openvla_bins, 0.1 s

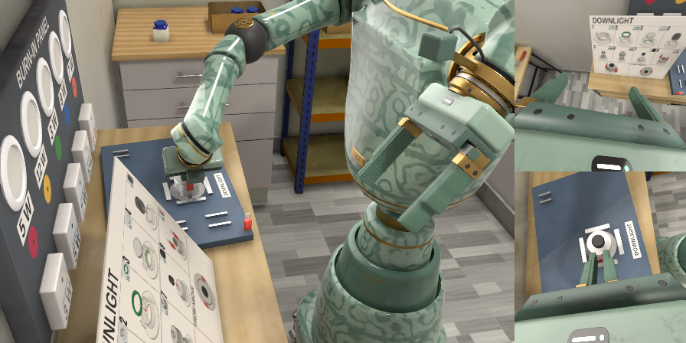R -144 6 1076, -19 31 93, 96 -14 24, 12. L 139 23 531, -64 75 20, -13 -35 93, 110. Base. Camera 722, 3 -82 -58

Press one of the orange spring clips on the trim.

128 129 128 128 128 128 18 128 128 128 128 128 128 255 128 128 128
